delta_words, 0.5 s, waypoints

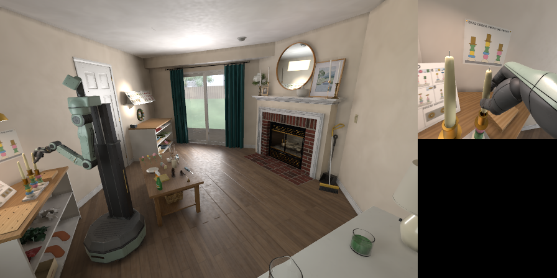R -1628 581 1474, -51 81 -28, -80 -34 49, 4, tips 20 40 148, 21 71 150, 8 54 76, -14 52 68. Base. Camera 853, -1 29 96, 100 4 0

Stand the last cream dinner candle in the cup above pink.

R right 2 down 8 near 2 close 4t501514496i502485495m500500500r500499500 B500500499
